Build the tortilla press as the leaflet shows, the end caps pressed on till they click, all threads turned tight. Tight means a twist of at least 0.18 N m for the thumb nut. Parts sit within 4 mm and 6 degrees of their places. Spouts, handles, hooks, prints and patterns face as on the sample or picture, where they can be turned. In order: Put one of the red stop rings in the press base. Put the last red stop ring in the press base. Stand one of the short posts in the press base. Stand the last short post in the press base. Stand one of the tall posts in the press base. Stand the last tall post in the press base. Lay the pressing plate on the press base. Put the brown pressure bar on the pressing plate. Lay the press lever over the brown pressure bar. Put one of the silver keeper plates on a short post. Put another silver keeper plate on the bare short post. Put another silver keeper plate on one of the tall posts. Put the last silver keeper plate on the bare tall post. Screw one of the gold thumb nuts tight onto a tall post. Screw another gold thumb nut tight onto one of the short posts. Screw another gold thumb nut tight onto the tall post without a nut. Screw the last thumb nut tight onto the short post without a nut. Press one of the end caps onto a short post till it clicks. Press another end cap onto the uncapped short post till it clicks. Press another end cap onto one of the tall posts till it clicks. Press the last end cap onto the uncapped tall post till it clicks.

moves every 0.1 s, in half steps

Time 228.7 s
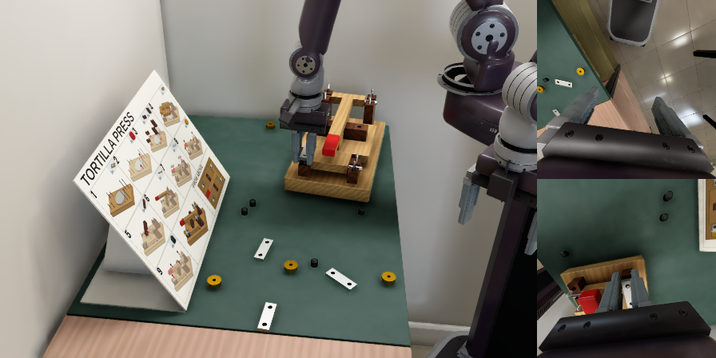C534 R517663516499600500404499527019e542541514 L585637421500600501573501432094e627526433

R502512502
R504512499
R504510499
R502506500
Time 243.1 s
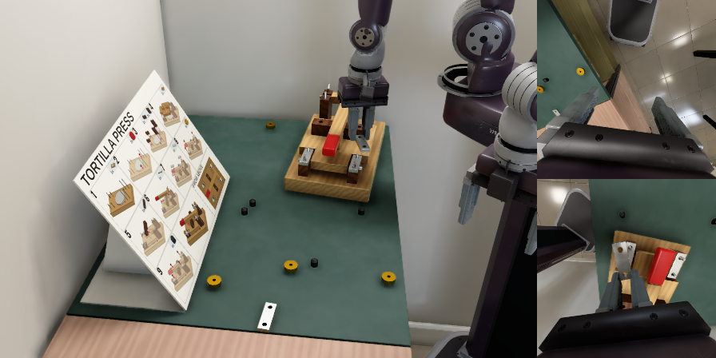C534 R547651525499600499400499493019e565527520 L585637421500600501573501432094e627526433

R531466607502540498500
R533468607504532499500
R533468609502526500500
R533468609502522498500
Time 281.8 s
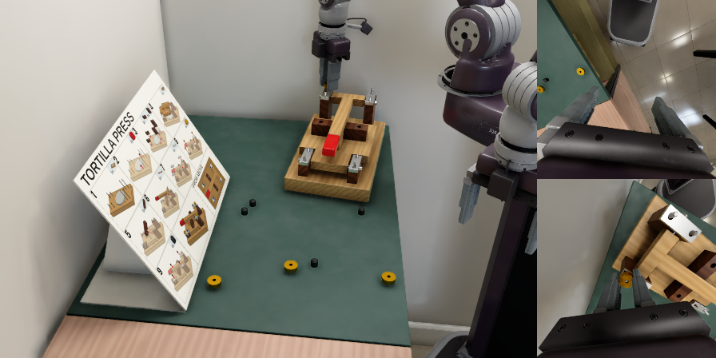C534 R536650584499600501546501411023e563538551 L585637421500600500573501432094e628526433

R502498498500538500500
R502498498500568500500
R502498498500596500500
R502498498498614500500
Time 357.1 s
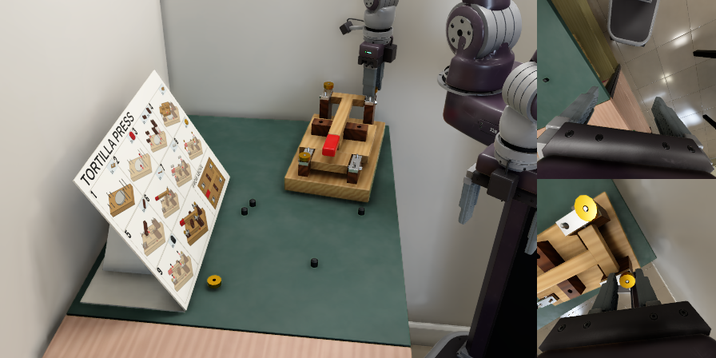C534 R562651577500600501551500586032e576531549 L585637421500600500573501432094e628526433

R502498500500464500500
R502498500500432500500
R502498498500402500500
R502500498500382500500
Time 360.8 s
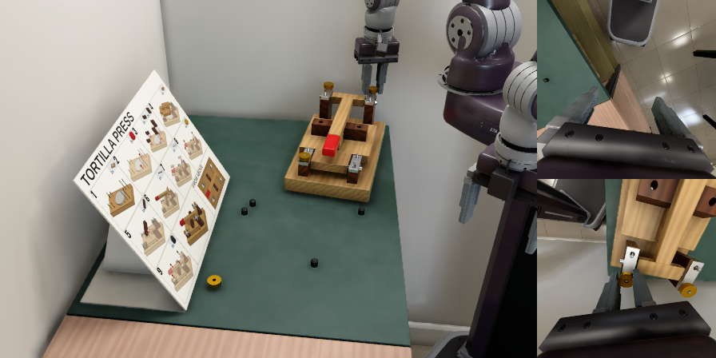C534 R562651577500600501400500499024e576531550 L585637422500600500573501432094e628526433

R500496498500624500500
R500496498500624500500
R500496498500626500500
R500496498500624500500
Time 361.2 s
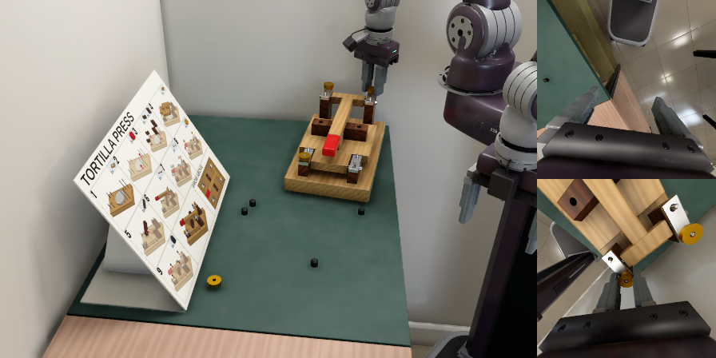C534 R563651577500600501436499577024e576531550 L585637421500600500573501432094e628526433

R500496498500626500500
R500496498500626500500
R498496498500620500500
R498496498500598500500
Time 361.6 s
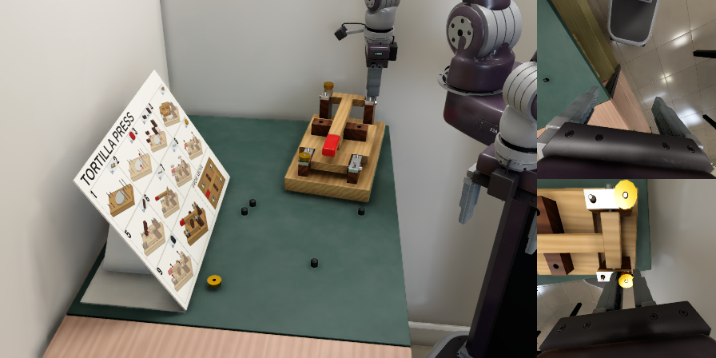C534 R563651577500600501520499598024e576531550 L585637421500600500573501432094e628526433

R498496498500574500510
R498496498500540500508
R500496498
hold
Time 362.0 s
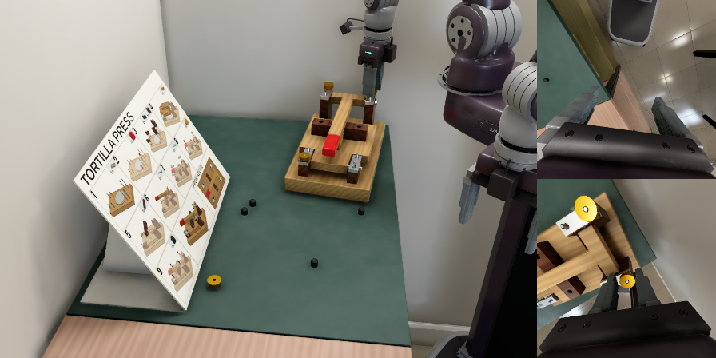C534 R562651577500600501552499586032e576531550 L585637421500600500573501432094e628526433

R504498499500496500500
R502498500500476500500
R502498498500448500500
R500498498500414500500
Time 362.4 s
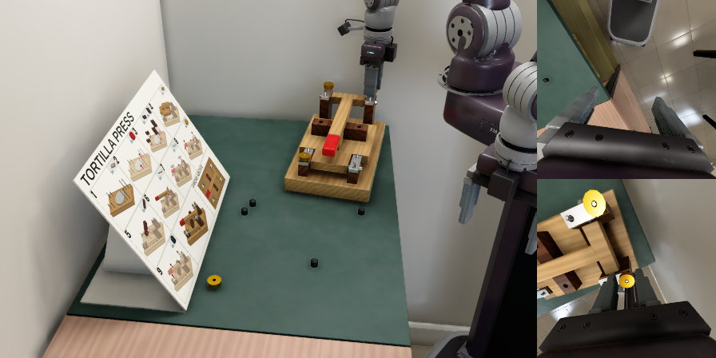C534 R562651577500600501536499593032e576531549 L585637421500600500573501432094e628526433

R500498498500390500500
R502498500500378500500
R502498500500376500500
R502498500500376500500
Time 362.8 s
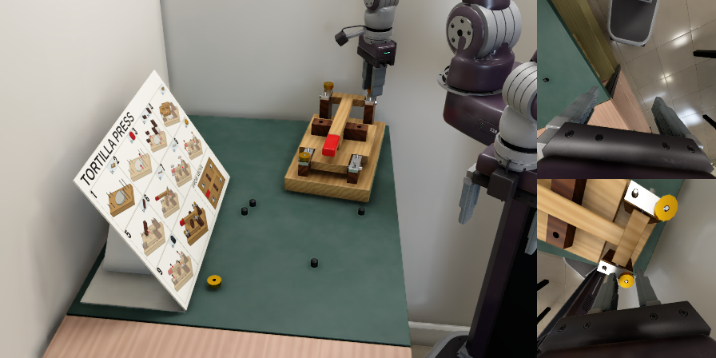C534 R562651577500600501455499589032e576531549 L585637421500600500573501432094e628526433

R502498498500376500500
R502498498500376500500
R502498498500376500500
R502498500500374498500
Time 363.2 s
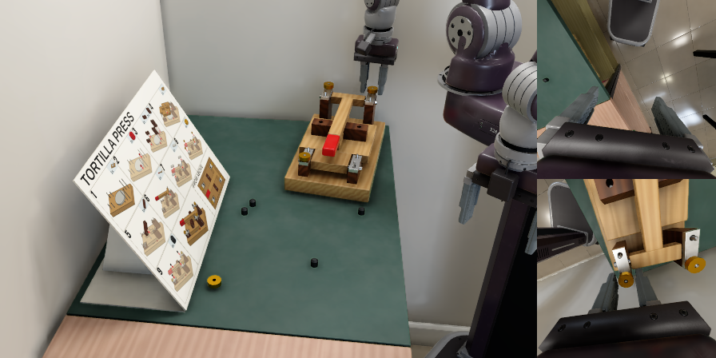C534 R562651577500600501405499532032e576531549 L585637421500600500573501432094e628526433

R502498500500376498500
R502500498498376500500
R502500498498376500500
R502498500500374500500
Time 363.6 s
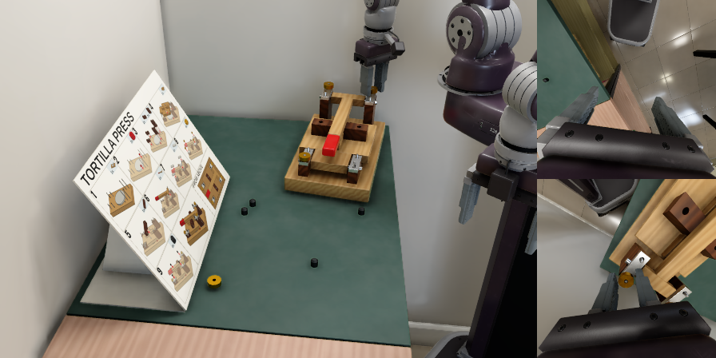C534 R562651577500600500422500437032e576531550 L585637421500600500573501432094e628526433

R500498500500376500500
R502498498500376500500
R502498498500380500500
R502498498500400500500
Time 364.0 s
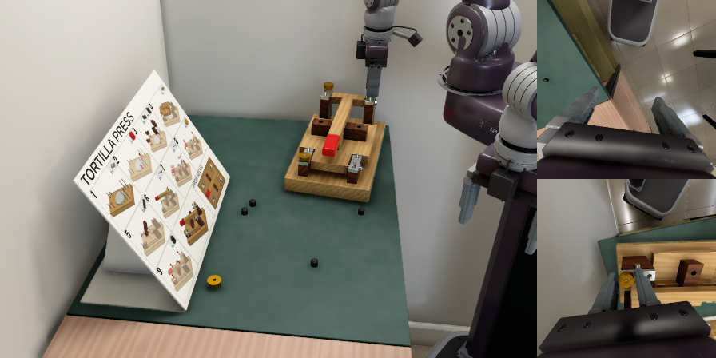C534 R562651577500600501499501400032e576531550 L585637421500600500573501432094e628526433

R502498500500426500500
R502498500500460500500
hold
hold
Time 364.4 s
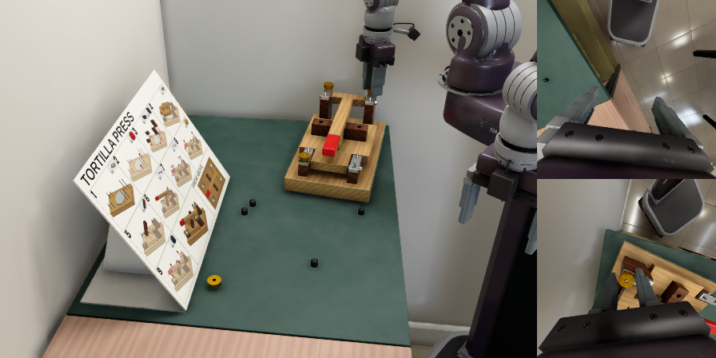C534 R562651577500600500533500406032e576531550 L585637421500600500573501432094e628526433

hold
R502498498500500500468
hold
hold
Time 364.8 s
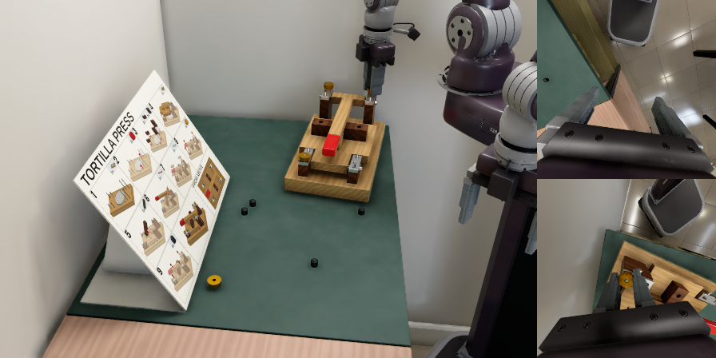C534 R562651577500600500533500406024e576531550 L585637421500600500573501432094e628526433

hold
R502498498500514500500
R502498498502536500500
R502498498502568500500
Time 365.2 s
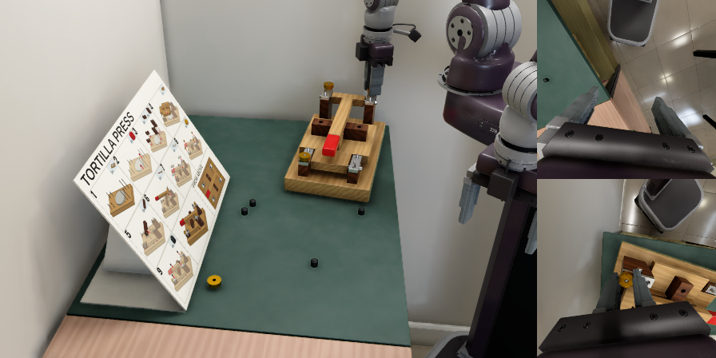C534 R562651577500600500516500401024e576531550 L585637422500600500573501432094e628526433

R502498498502598500500
R502498498502618500500
R502498498502622500500
R502498498502624500500
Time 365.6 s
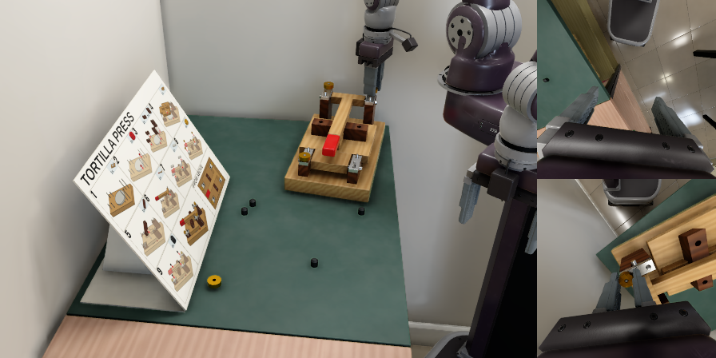C534 R562651577500600500438500422024e576531550 L585637422500600500573501432094e628526433

R502498498502624500500
R502498498502624500500
R500498498502624500500
R500498498502626500500
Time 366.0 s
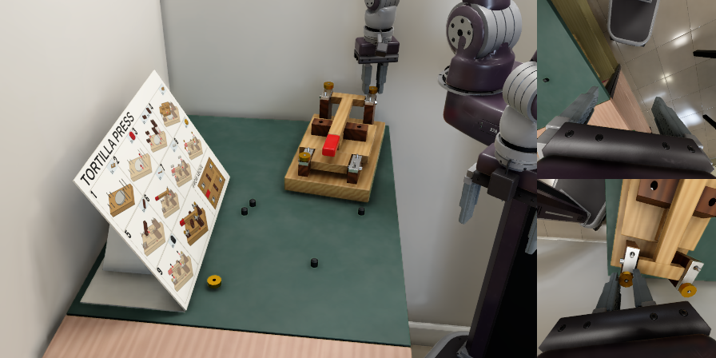C534 R562651577500600501401500488024e576531550 L585637421500600500573501432094e628526433

R499498496500626500500
R499498496500624500500
R499498496500624500500
R500498498500624500500
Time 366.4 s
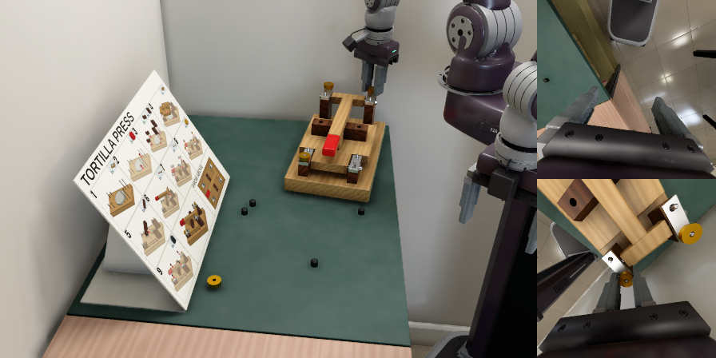C534 R563651577500600501437499577024e576531549 L585637422500600500573501432094e628526433

R500498498500624500500
R500498498500624500500
R500498498500624500500
R500498498500612500500
